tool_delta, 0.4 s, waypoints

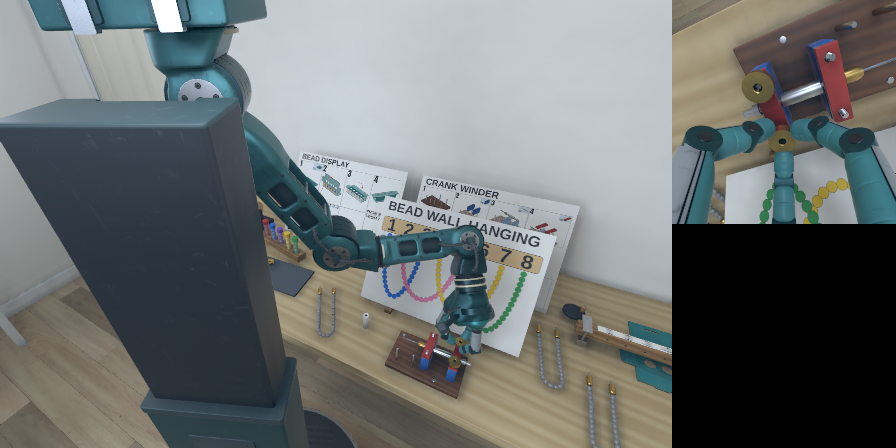R 261 655 489, 0 100 1, -16 0 99, 20, tips 0 -18 151, 13 8 151, -18 10 151. Base. Camera 738, -2 56 83, 100 3 0

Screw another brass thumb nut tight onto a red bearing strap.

R499498500500500606485t500507497i491495496m509495496 B500500500
